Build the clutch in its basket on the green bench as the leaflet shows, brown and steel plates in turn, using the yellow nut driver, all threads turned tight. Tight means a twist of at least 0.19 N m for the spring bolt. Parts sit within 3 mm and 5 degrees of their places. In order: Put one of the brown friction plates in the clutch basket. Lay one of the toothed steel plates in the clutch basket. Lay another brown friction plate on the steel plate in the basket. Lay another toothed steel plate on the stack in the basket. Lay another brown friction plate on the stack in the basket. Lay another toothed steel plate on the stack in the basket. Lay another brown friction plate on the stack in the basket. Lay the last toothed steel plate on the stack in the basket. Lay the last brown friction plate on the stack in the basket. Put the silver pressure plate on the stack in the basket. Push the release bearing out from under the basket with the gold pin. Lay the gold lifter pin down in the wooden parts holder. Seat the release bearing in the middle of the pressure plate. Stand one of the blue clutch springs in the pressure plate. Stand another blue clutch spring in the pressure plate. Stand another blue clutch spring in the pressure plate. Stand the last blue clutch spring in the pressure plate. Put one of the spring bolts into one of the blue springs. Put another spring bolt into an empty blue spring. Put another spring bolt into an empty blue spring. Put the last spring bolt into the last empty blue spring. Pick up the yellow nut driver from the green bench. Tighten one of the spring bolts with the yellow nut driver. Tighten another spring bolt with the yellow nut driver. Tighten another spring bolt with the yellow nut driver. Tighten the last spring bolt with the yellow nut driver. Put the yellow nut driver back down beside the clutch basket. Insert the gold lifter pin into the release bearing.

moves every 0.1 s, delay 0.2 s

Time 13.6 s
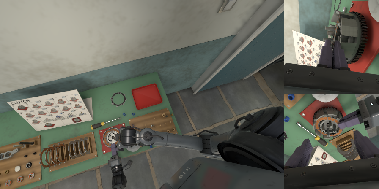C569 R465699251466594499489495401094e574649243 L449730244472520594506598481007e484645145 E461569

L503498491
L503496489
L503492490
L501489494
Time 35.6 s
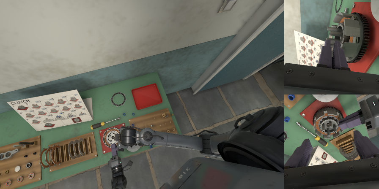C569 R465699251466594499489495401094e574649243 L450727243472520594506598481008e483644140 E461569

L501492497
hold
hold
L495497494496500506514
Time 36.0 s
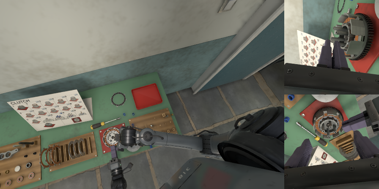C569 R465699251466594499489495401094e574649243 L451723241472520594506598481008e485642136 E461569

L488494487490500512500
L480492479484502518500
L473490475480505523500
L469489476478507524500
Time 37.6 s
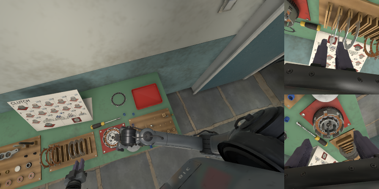C569 R465699251466594499489495401094e574649243 L402716222479570568405501469022e438624116 E461569

hold
hold
hold
hold
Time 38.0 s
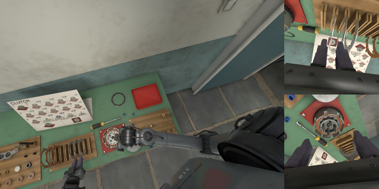C569 R465699251466594499489495401094e574649243 L401718224479571568404500471022e437626118 E461569

hold
L498506506
L497513513
L496516518
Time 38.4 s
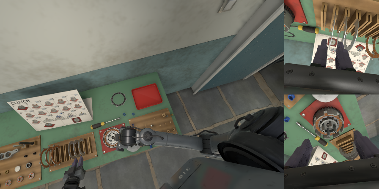C569 R465699251466594499489495401094e574649243 L401720224479571568404500471022e437627119 E461569

L495516517
L496513513
L497509509
hold
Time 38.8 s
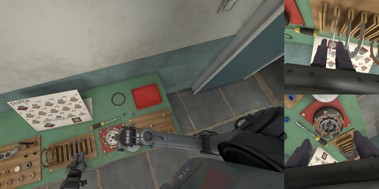C569 R465699251466594499489495401094e574649243 L399726232479570568404500471022e438633128 E461569

L500501501
hold
L500500500500500500478
L500500500
hold
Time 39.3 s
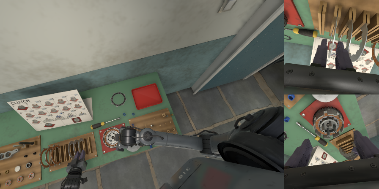C569 R465699251466594499489495401094e574649243 L399727233479571568404500471022e438633129 E461569

hold
hold
hold
hold
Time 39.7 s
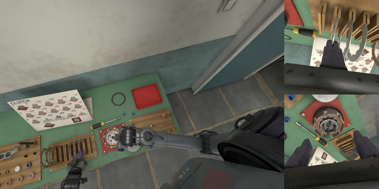C569 R465699251466594499489495401094e574649243 L399727233479570568404500471001e438633129 E461569

hold
L500491500
L501480500
L504469501
L509462503501499499500
L522462505505497496500
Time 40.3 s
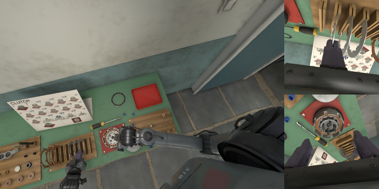C569 R465699251466594499489495401094e574649243 L399722232479571568404499471001e437630125 E461569

L531466505509495492500
L536473502516492486500
L534478499522488481500
L533483499523487477500
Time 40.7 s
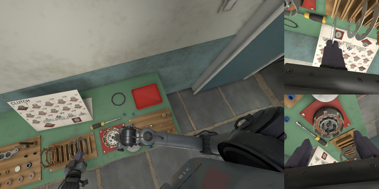C569 R465699251466594499489495401094e574649242 L409706234481566573407511466001e442626116 E461569

L532488501522487476500
L532493504521487475500
L532499505520487474500
L532505507518487473500
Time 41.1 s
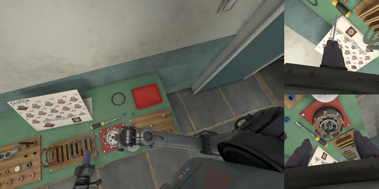C569 R465699251466594499489495401094e574649243 L424699234484545588426554460001e458628112 E461569

L531510510517488473500
L531517513515487472500
L529523515514487472500
L527530516512487474500
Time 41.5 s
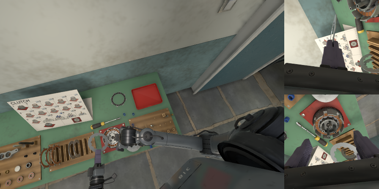C569 R465699251466594499489495401094e574649243 L438702238481527594463587468001e475634119 E461569

L523534516509488477500
L515529511506492485500
L506522504
L500512499
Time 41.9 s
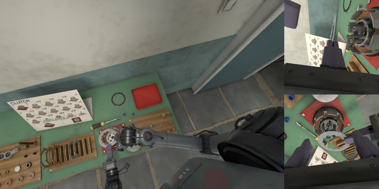C569 R465699251466594499489495401094e574649243 L449715244472520594504598480001e487641134 E461569

L499504499
hold
hold
L500504500
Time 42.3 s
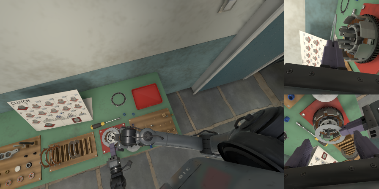C569 R465699251466594499489495401094e574649243 L450720245471520594506598481001e486642136 E461569

L500509500
L500514501500500499500
L499517500
L500516500
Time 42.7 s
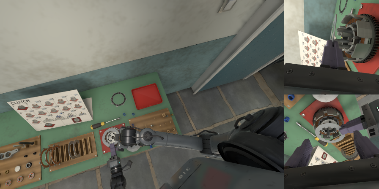C569 R465699251466594499489495401094e574649243 L449723245471520594506598481001e485643139 E461569

L500514500
L500510500
L500506500
L500503500
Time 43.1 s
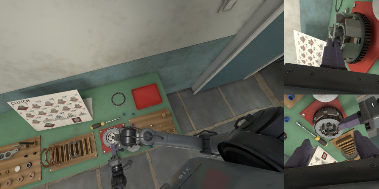C569 R465699251466594499489495401094e574649243 L449730245471520594506598481001e482645143 E461569

hold
hold
L500500500500500500510
L500500500500500500507
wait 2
